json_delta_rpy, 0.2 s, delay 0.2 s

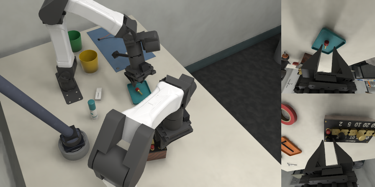R 250 -157 88, 8 0 -100, 2 100 0, 28. L 313 152 42, 6 -34 -94, 98 20 -1, 34. Camera 14 -514 831, 28 59 -76, 90 -44 -1

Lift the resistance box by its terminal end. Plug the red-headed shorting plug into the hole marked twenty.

{"right": {"position": {"x": -0.2, "y": -0.8, "z": -3.5}, "rotation": {"roll": -0.3, "pitch": 0.2, "yaw": 0.0}}, "left": {"position": {"x": 2.0, "y": -2.3, "z": -8.1}, "rotation": {"roll": -0.3, "pitch": -0.5, "yaw": 0.0}}}
